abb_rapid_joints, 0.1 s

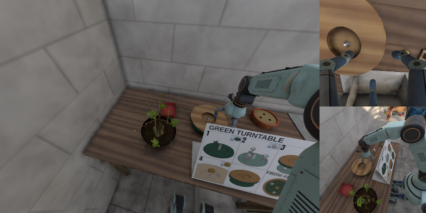R joints 4 22 94 0 54 109, 491 -36 111, -1 -1 -100, -38 -92 1, 99, tips 0 -58 147, 50 29 147, -50 29 147. Torso joints 198. Base. Camera 52 231 644, 64 17 -75, 26 -96 0
MoveAbsJ [3.7,21.8,94.5,-0.1,53.7,108.9], vmax, fine, tool0;
g_MoveTo 99.2;
Set_thumb [0.0,-58.0,146.8];
Set_index [49.7,29.1,146.9];
Set_middle [-49.5,28.8,146.9];
Set_torso [197.9];
Set_base [0.0,0.0,0.0];

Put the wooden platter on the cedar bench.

MoveAbsJ [3.6,23.3,95.3,-0.1,51.4,109.0], vmax, fine, tool0;
g_MoveTo 99.8;
Set_thumb [0.0,-58.2,146.8];
Set_index [49.9,29.5,146.4];
Set_middle [-49.8,29.0,146.9];
Set_base [0.1,0.0,0.0];
